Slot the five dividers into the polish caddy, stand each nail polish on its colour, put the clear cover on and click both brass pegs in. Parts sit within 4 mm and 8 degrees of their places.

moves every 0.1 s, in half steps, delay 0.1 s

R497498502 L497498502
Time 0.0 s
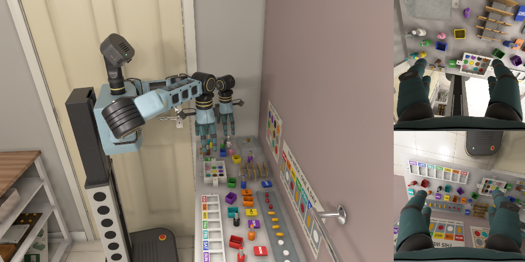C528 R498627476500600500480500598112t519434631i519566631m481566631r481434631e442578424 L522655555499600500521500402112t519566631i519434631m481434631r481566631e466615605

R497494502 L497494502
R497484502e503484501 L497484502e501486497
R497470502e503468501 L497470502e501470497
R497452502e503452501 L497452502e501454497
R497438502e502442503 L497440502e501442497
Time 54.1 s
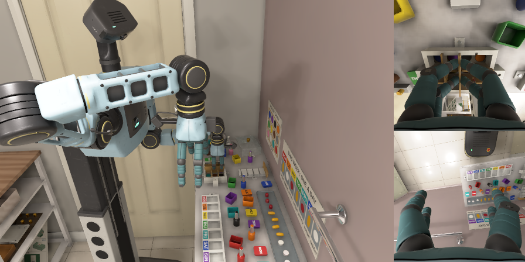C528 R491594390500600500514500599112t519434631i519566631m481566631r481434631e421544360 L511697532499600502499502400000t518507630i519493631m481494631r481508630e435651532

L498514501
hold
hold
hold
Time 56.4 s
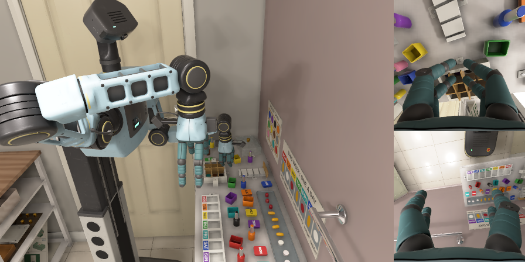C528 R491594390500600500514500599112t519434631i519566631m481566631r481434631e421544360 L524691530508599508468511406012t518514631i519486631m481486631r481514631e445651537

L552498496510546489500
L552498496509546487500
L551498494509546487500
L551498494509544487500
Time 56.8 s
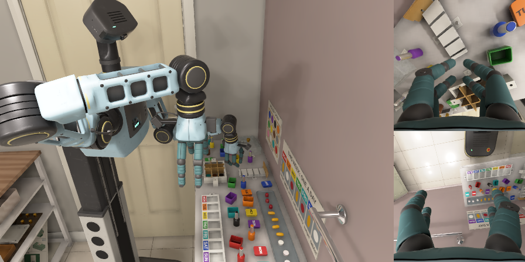C528 R491594390500600500514500599112t519434631i519566631m481566631r481434631e420545360 L533691529516598511445518419012t518514631i519486631m481486631r481514631e451649541

L549498495510544489500
L550498497510546489500
L550498497510546489500
L552498496510546489500
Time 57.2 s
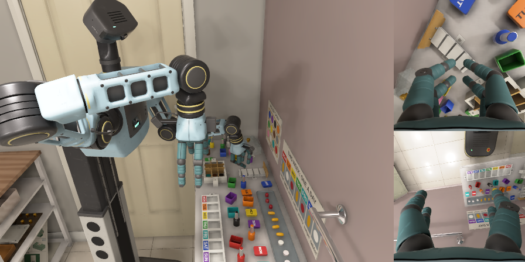C528 R491594390500600500514500599112t519434631i519566631m481566631r481434631e420545360 L542690528525596511427526437012t518514631i519486631m481486631r481514631e456648544

L553498495508546490500
L554498496508546490500
L557498497510546489500
L557498497509546487500
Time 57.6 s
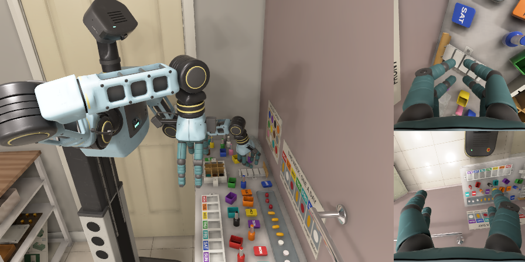C528 R491594390500600500514500599112t519434631i519566631m481566631r481434631e420545360 L552690527533594508415533460012t518514631i519486631m481486631r481514631e461645547

L559500496509546487500
L562504497510544489500
L553518498508538490500
L539532499505530492500
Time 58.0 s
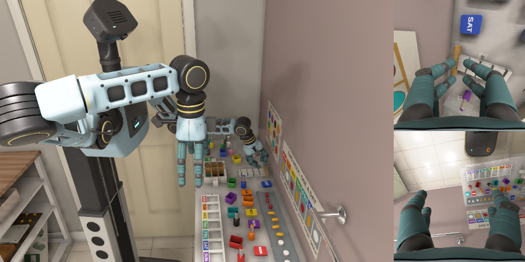C528 R491594390500600500514500599112t519434631i519566631m481566631r481434631e420545360 L562691526540591504410541486012t518514631i519486631m481486631r481514631e467642548

L521544499
L509544499501508497500
L500532500
L498516501
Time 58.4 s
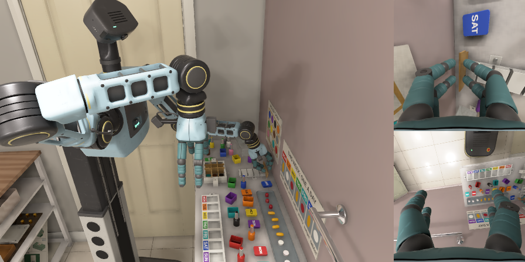C528 R491594390500600500514500599112t519434631i519566631m481566631r481434631e420545360 L568697526543590500410543499012t518514631i519486631m481486631r481514631e470641548

hold
hold
hold
Lt500496501i500505500m500505500r500496501
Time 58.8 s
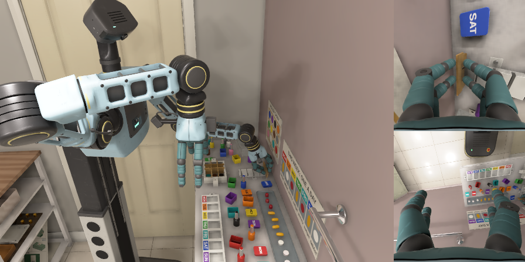C528 R491594390500600500514500599112t519434631i519566631m481566631r481434631e420545360 L568699526544590500410544499012t518514631i519486631m481486631r481514631e470641547

hold
Lt500495500i500505500m500505500r500496500
Lt500494500i500505500m500506500r500494500
L498496501t500494500i500505500m500506500r500494500
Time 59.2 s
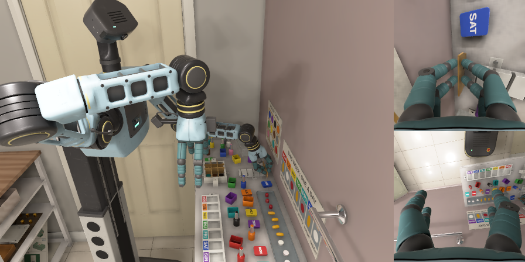C528 R491594390500600500514500599112t519434631i519566631m481566631r481434631e420545360 L568699526544590500410544499004t518510631i519490631m481490631r481511631e470641547

L498480501t500497498i500504498m500504498r500496498
L498462501t500492495i500514493m500513493r500487493
L498442501t500486492i500522487m500521487r500479487
L494430502500496500500t500484492i500523486m500523486r500477486
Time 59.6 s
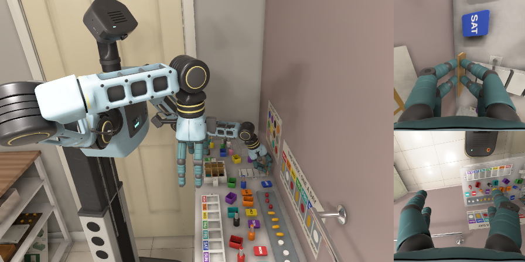C528 R491594390500600500514500599112t519434631i519566631m481566631r481434631e420545360 L568695526544590500410544499000t518508630i519493631m481493631r481508631e470641548

L477436498497484502500t500486493i500522488r500478488
L457452496496470505500i500521488m500521488
L442472494493460507500r500479488
L436488493493456507500e469518491
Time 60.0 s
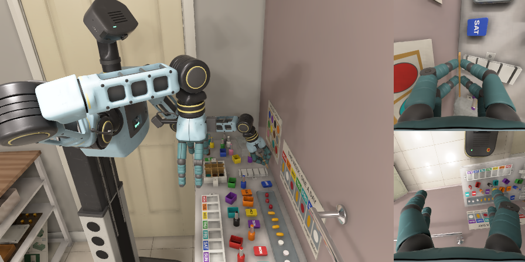C528 R491594390500600500514500599112t519434631i519566631m481566631r481434631e420545360 L564686525542591503410542489000t518507630i519493630m481494630r481508630e469641549

L435496494493452507500
L439500496494452509500
L441500497494452509500
L444500497491452508500
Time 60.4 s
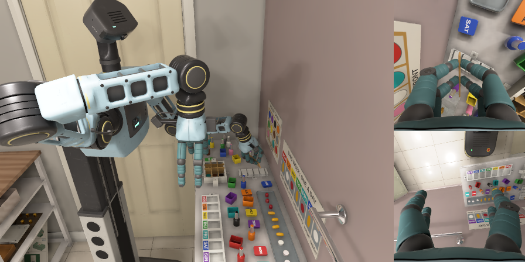C528 R491594390500600500514500599112t519434631i519566631m481566631r481434631e420545360 L553685524537592510415538464000t518507630i519493630m481494630r481508630e463644547

L444500497491452508500
L447500498493452507500
L447500498494454509500
L447500498494454509500
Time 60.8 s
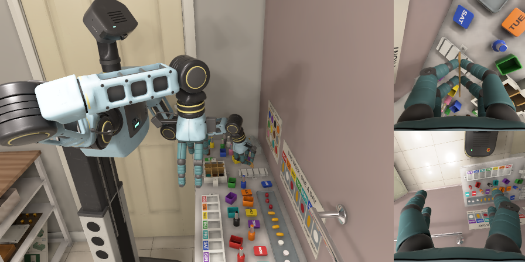C528 R491594390500600500514500599112t519434631i519566631m481566631r481434631e420544360 L544685524529594514427532440000t518507630i519493630m481494630r481508630e458647543

L445502499494452509500
L446500501493452507500
L446500501493452507500
L446500501491454508500
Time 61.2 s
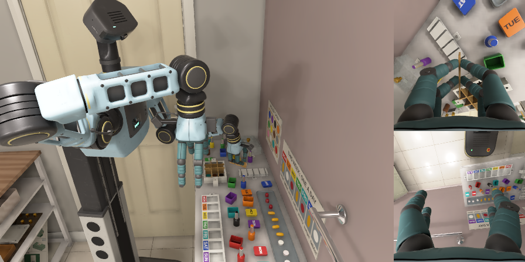C528 R491594390500600500514500599112t519434631i519566631m481566631r481434631e420544360 L535685524521596517445526421000t518507630i519493630m481494630r481508630e454649539

L444500502492454510500
L442502501492454510500
L437500502494452509500
L434502501493452507500
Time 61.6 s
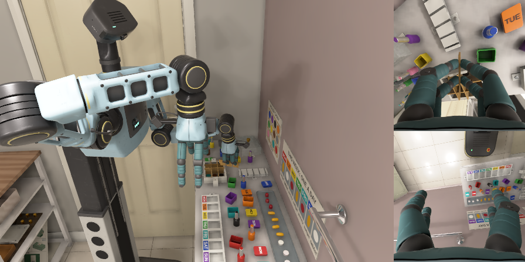C528 R491594390500600500514500599112t519434631i519566631m481566631r481434631e421544360 L524685523510598517470519407000t518507630i519493630m481494630r481508630e447650533

L433504502493452507500e458504479
L432510500493456507500
L444518502495464508500
L462524503496474505500
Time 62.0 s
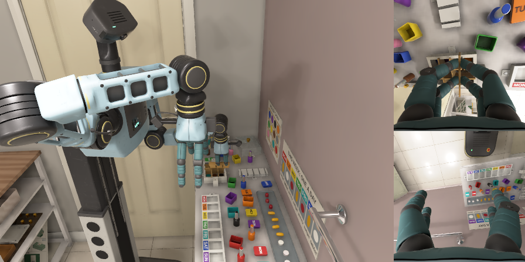C528 R491594390500600500514500599112t519434631i519566631m481566631r481434631e421544360 L514686523503599514492515401000t518507630i519493630m481494630r481508630e441651530

L481520503498484504500
hold
L497504502
hold
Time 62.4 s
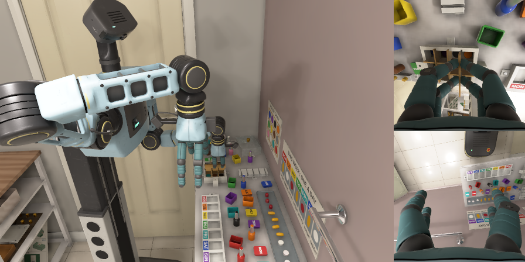C528 R491594390500600500514500599112t519434631i519566631m481566631r481434631e421544360 L511689523500599513501513401000t518507630i519493630m481494630r481508630e437651528

hold
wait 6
L498500504494500499500
L496498505488502500500
L494498506483502499500
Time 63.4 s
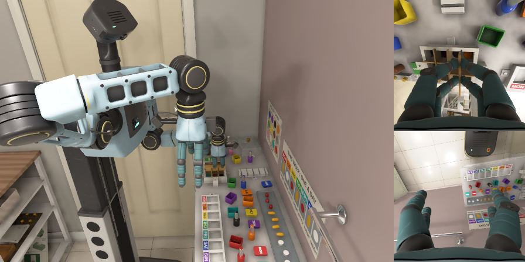C528 R491594390500600500514500599112t519434631i519566631m481566631r481434631e421544360 L511689523500599513501513401000t518507630i519493630m481494630r481508630e437651528

L494498506483502499500
L496500505487500499500
L498500504493500500500
hold
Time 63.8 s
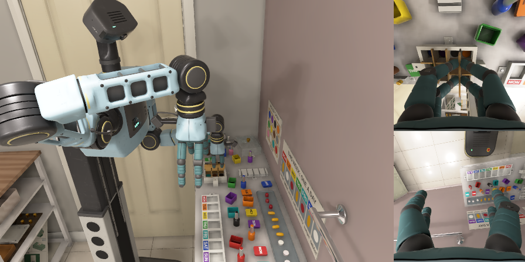C528 R491594390500600500514500599112t519434631i519566631m481566631r481434631e421544360 L510689524500600503500503400000t518507630i519493630m481494630r481508630e436651528

hold
hold
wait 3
L498508501
L498518501
